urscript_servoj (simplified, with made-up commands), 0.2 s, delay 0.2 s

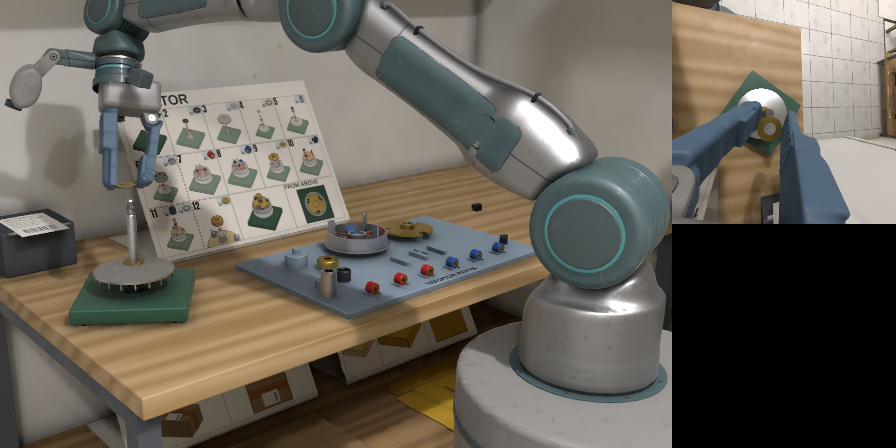R joints -15 52 47 21 98 32, 643 254 187, -36 28 -89, 33 93 16, 29. Torso joints 107. Base. Camera -404 795 460, 71 -65 -28, -68 -74 1
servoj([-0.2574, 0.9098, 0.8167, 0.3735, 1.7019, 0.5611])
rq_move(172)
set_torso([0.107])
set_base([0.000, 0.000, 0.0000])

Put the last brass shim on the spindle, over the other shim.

servoj([-0.2706, 0.8550, 0.9680, 0.3733, 1.6068, 0.5385])
rq_move(180)
